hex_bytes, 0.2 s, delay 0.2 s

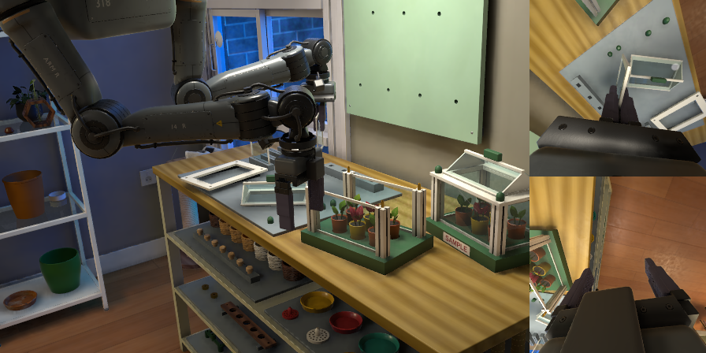R 40 433 1039, 0 100 0, -59 0 -81, 94. L 124 407 1604, 0 100 0, -98 0 21, 7. Base. Camera 643, -2 32 95, 100 7 0

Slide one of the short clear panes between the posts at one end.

8008008008008008000009E76787AA80F8148FCFFF800800800
